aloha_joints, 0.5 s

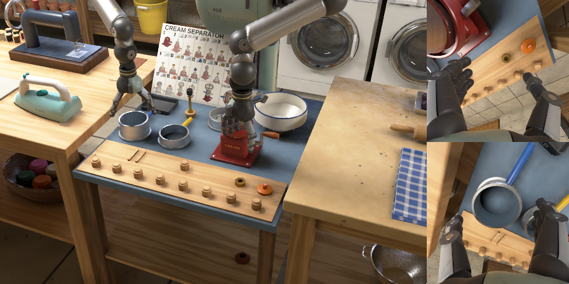R joints 106 49 -124 116 -66 0 29, 457 -264 96, 0 0 -100, -58 82 1, 126, tips 0 -76 145, 23 74 146, 0 74 147, -23 74 146. L joints 110 29 -122 92 -67 18 23, 571 192 160, -2 -1 -100, 62 78 -2, 94, tips 0 57 145, 23 -55 147, 0 -55 147, -23 -54 147. Torso joints 683. Base. Camera 1735 573 1010, -76 -31 -58, -37 93 -1
[1.925, 0.505, -2.134, 1.601, -1.175, 0.316, 0.394, 0.74, 0.000, 0.057, 0.145, 0.023, -0.055, 0.147, 0.000, -0.055, 0.147, -0.023, -0.054, 0.147, 1.853, 0.855, -2.159, 2.027, -1.154, 0.008, 0.506, 1.00, 0.000, -0.076, 0.145, 0.023, 0.074, 0.146, 0.000, 0.074, 0.147, -0.023, 0.074, 0.146, 0.683, 0.000, 0.000, 0.000]

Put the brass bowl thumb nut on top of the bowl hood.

[1.737, 0.445, -2.188, 1.396, -1.051, 0.258, 0.460, 0.74, 0.000, 0.056, 0.145, 0.023, -0.055, 0.147, 0.000, -0.054, 0.147, -0.023, -0.054, 0.147, 1.855, 0.856, -2.159, 2.029, -1.156, 0.009, 0.507, 1.00, 0.000, -0.076, 0.145, 0.023, 0.073, 0.147, 0.000, 0.073, 0.147, -0.023, 0.074, 0.146, 0.682, 0.000, 0.000, 0.000]
